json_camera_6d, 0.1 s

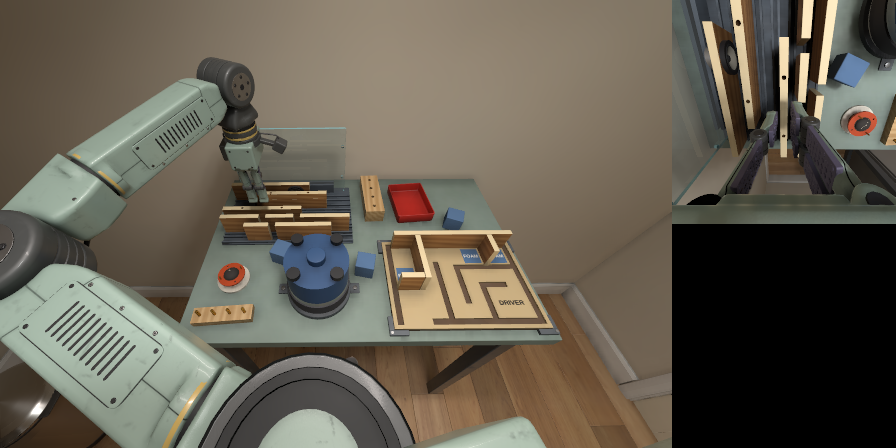R -185 -77 631, 0 66 75, 2 75 -66, 16. Base. Head -14 49. Camera 542, 0 -66 -75
{"arm": {"position": [-0.185, -0.077, 0.631], "rotation": [1.000, -0.014, 0.009, 0.016, 0.750, -0.661], "gripper": 0.016}, "base": [0.000, 0.000, 0.000], "head": [-0.240, 0.850]}

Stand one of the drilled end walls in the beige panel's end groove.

{"arm": {"position": [-0.192, -0.065, 0.646], "rotation": [1.000, -0.014, 0.009, 0.016, 0.750, -0.661], "gripper": 0.016}, "base": [0.000, 0.000, 0.000], "head": [-0.239, 0.850]}
